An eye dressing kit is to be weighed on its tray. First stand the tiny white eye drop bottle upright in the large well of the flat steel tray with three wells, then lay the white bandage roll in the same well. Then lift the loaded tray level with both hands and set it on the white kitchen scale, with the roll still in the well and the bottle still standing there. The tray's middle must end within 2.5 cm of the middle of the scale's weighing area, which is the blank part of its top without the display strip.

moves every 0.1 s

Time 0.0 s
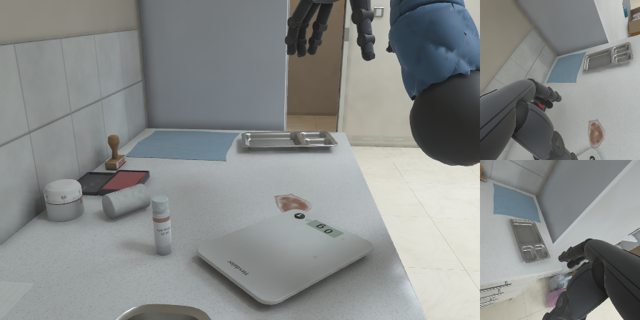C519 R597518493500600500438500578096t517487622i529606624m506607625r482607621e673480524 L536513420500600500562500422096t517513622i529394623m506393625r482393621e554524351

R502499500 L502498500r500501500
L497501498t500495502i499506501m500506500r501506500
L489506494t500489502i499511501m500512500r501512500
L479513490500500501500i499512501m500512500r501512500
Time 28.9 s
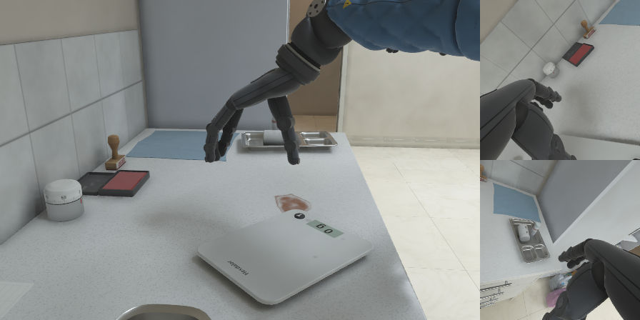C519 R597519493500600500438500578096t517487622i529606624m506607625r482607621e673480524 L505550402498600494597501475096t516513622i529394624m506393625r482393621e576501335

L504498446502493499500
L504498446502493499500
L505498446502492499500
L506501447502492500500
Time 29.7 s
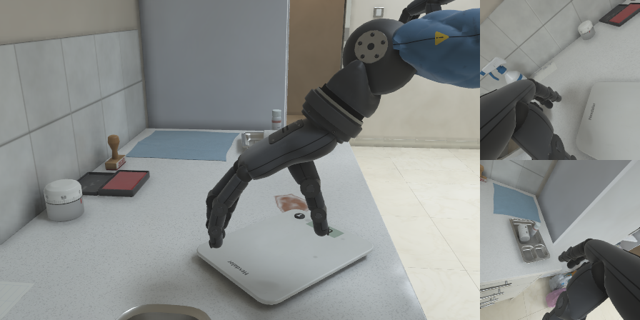C519 R597518493500600500438500578096t517487622i529606624m506607625r482607621e673480524 L508561362500600501600500495096t516513622i529394624m506393625r482393621e601501324

L502533499499499500500
L502520500
L502508500500500500500
hold
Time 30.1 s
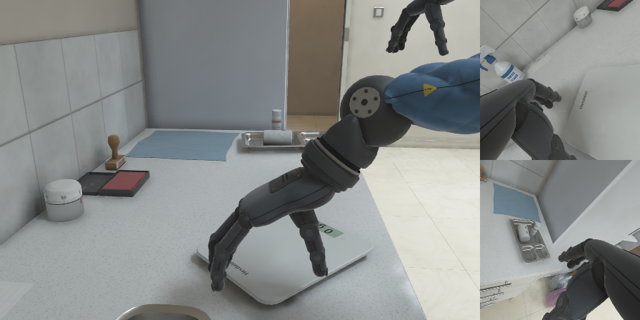C519 R597519493500600500438500578096t517487622i529606624m506607625r482607621e673480524 L508572361500600500600500496096t516513622i529394624m506393625r482393621e599503324

hold
hold
hold
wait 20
L500504501
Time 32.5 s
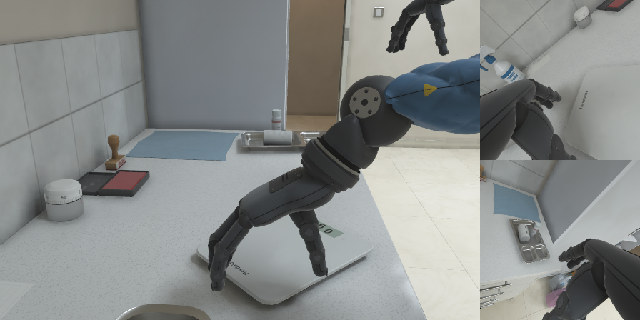C519 R597518493500600500438500578096t517487622i529606624m506607625r482607621e673480524 L508572361500600500600500496096t516513622i529394624m506393625r482393621e599503324

L498510501500501500500
L498516500
L500518500
L502513504
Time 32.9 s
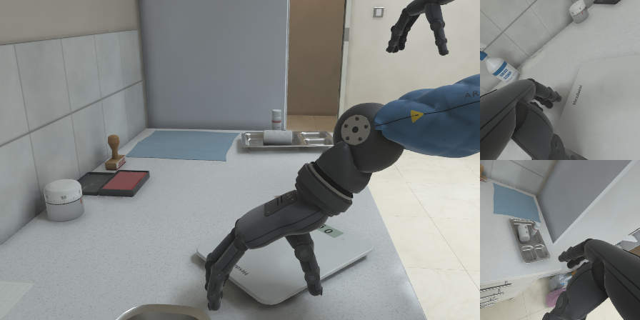C519 R597519493500600500438500578096t517487622i529606624m506607625r482607621e673480524 L507579362500600500600500495096t516513622i529394624m506393625r482393621e596505324

L503506507
L503501508
L503499508
L503498509
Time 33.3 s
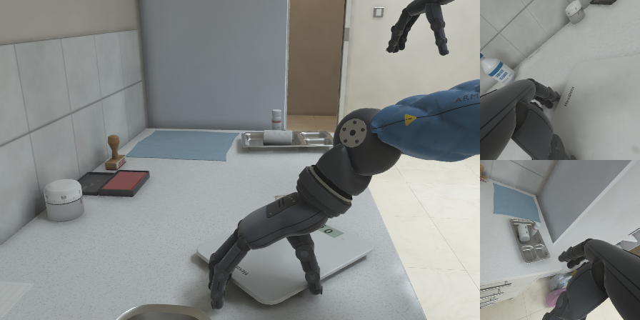C519 R597518493500600500438500578096t517487622i529606624m506607625r482607621e673480524 L507581365500600500600500495096t516513622i529394624m506393625r482393621e595506324

L503498512
L504499519
L505499526t502500501e488508502
L506498534t503499501
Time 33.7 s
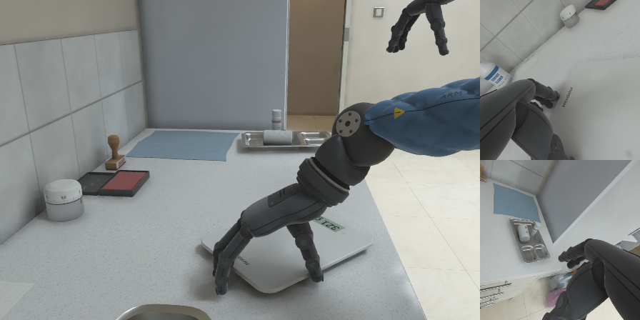C519 R597518493500600500438500578096t517487622i529606624m506607625r482607621e673480524 L509580373500600500600500495096t514515621i529392623m506393625r482393621e592507325

L507498540t504498501
L508499544t505496502
L508499546i500503501
L508499546t506496502
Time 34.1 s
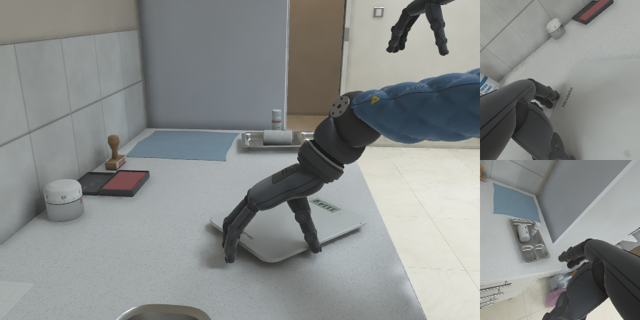C519 R597519493500600500438500578096t517487622i529606624m506607625r482607621e673480524 L511580391500600500600500495096t515515621i529392623m506393625r482393621e583511328

L508499546t506495502
L508499546i500504502
L508500546t506495502
L509500546i499505502
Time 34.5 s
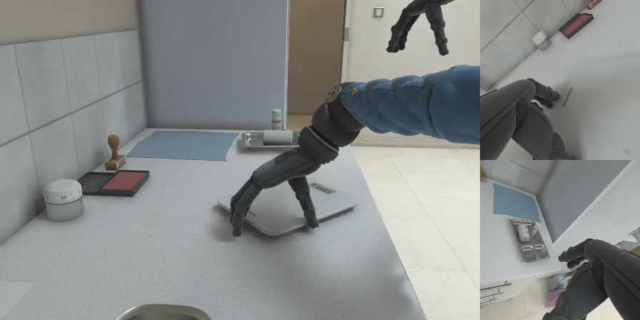C519 R597518493500600500438500578096t517487622i529606624m506607625r482607621e673480524 L513580410500600500600500495096t517515621i529392623m506393625r482393621e569516336

L509500546t505495502i499506502
L508500544t505494502
L508499541t505493502
L508499536
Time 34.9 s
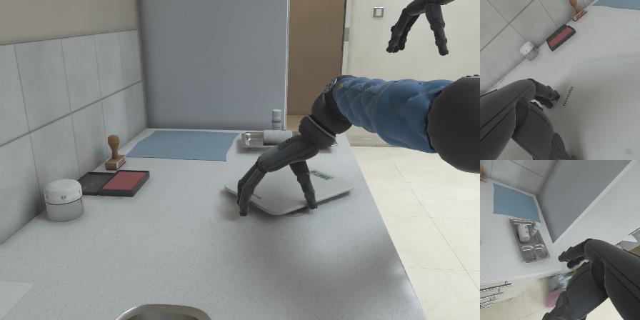C519 R597519493500600500438500578096t517487622i529606624m506607625r482607621e673480524 L516580428500600500600500495096t518514621i529392623m506393625r482393621e557524347

L506499530t504493502i499506502
L505499521
L504499513t503493502i499507502
L502499502t503493502
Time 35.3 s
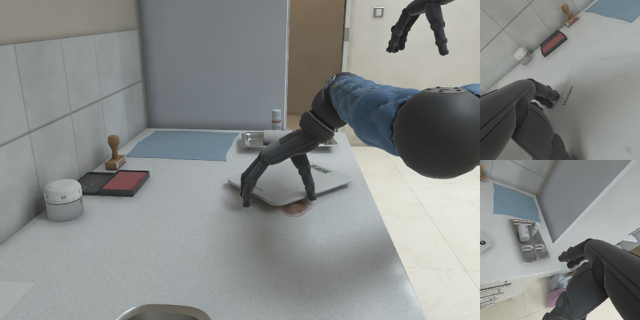C519 R597518493500600500438500578096t517487622i529606624m506607625r482607621e673479524 L517580435500600500600500495096t518513622i529393623m506393625r482393621e551528355

L501499494t503492502
L501499493t502493502
Lt500496501i500504501
Lt499499500i500498500
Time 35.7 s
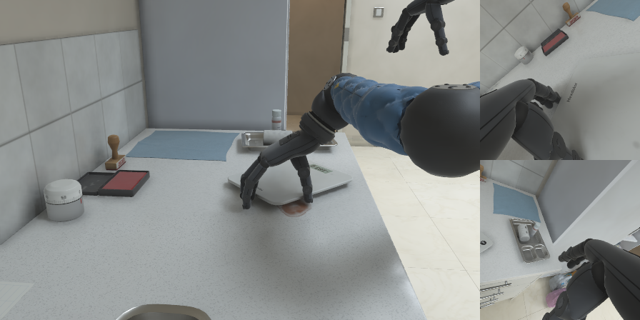C519 R597518493500600500438500578096t517487622i529606624m506607625r482607621e673479524 L517581433500600500600500495093t520506623i529399625m506393625r482393621e553527353

Lt498502499i500495499
Lt498505499
Lt498506499
hold
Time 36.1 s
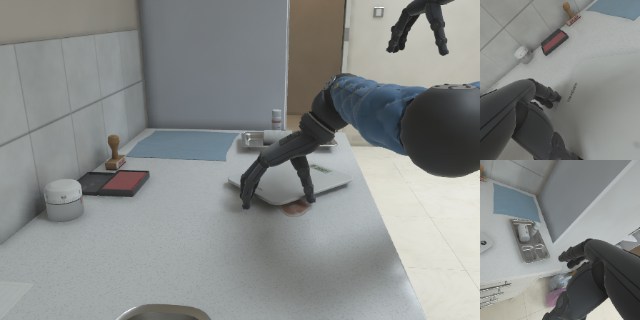C519 R597518493500600500438500578096t517487622i529606624m506607625r482607621e673479524 L517581433500600500600500495096t518512622i529394624m506393625r482393621e553527353

hold
Lt499501500
hold
Rr500495501
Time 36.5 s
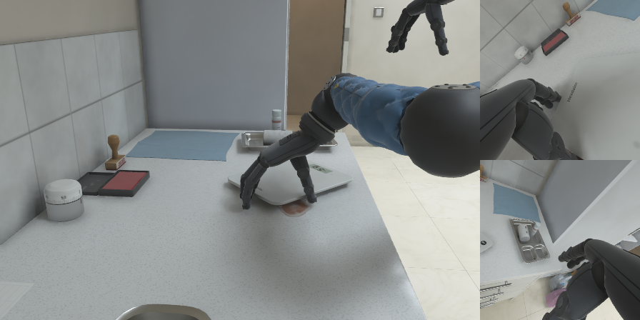C519 R597518493500600500438500578096t517487622i529606624m506607625r482607621e673479524 L517581433500600500600500495096t517513622i529394624m506393625r482393621e553527353

Rr502473499
Rr505441478
Rr504442453
Rr502466449
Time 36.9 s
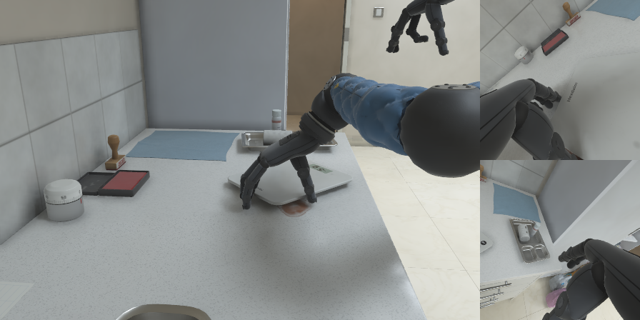C519 R597519493500600500438500578096t517487622i529606624m506607625r487542588e673479524 L517581433500600500600500495096t517513622i529394624m506393625r482393621e553527353

hold
Rr500499491
Rr500500497
hold
L501498497
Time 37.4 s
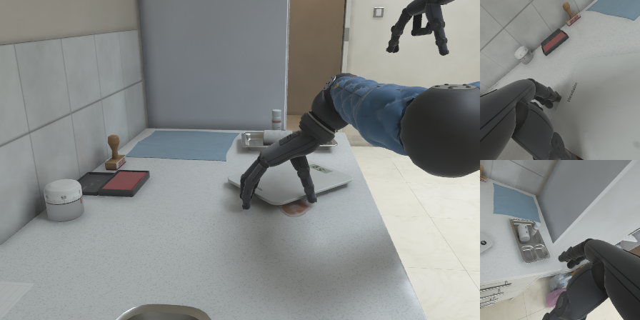C519 R597519493500600500438500578096t517487622i529606624m506607625r487540567e673479524 L517581433500600500600500495096t517513622i529394624m506393625r482393621e553527353

Rt500502501i500498501m500498500 L501496495t500492502i500502501m500502500r500502500
R499501503501498500500t500507502i499493501m500492500 L501489496t500486502i499507501m500508500r501508500
R496504507501496501500t500511502i499489501m500488500 L501481498t500483501i499511501m500512500r501512500
R492508512502493501500t500511501i499488500m500488500 L501470501t500488500i499512500m500512500r501512500
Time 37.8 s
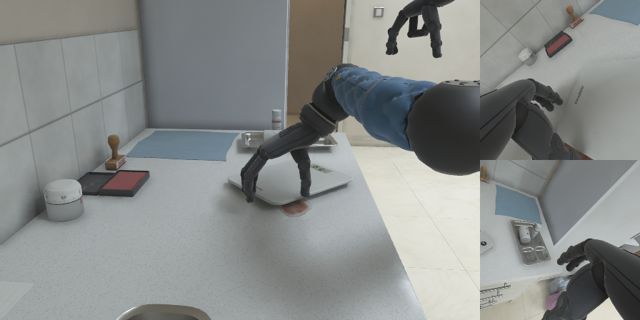C519 R595520495500600501434499575084t517496624i528596625m506597625r487540567e673480525 L517575431500600500600500495077t517497624i528404625m506403625r483403621e554526352

R488511516503490501500t500512500i499489500m500488500 L502459502t500489500i499511500m500512500r501512500
R486513519503488501500t500510500i499488500m500488500 L502453504t500488500i499511500m500512500r501512500
R485514520504487502500t500511500i499488500m500488500 L501453507t500485500i499512500m500512500r501512500
R484515521504487502500t500512500i499489500m500488500 L498461518502499501500t500488500i499511500m500512500r501512500
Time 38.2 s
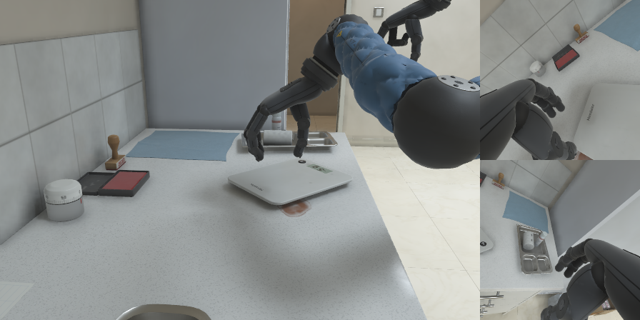C519 R588527504497600507421494561056t517509624i527581625m506582625r487540567e673486530 L516555434500600501600500495048t517483624i527419625m506418625r484418621e551526355

R484515521503488502500t500510500i499488500m500488500 L496472532503499501500t500491500i499511500m500512500r501512500
R484515522503488503500t500509500i499490500m500489500 L494484542504499501500t500503500i500504500m500505500r501506500e479507544
R485515522503487503500t500509500i499495500m500495500 L493494546504499501500t500498499i500503499r500506500e483504541
R485514521504487503500t500500499i500498500 L493498546504499502500t500501500i500502500m500502500r500502500e486505542
